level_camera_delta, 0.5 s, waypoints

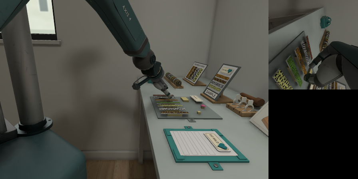R 154 205 639, 65 76 4, -1 -5 100, 9, tips 14 30 124, 16 63 126, 6 44 75. Base. Camera 1107, 1 28 96, 100 -2 0

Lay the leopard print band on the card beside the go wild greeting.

R494504516500496497498t500502500i499500500m500500500 B500500500
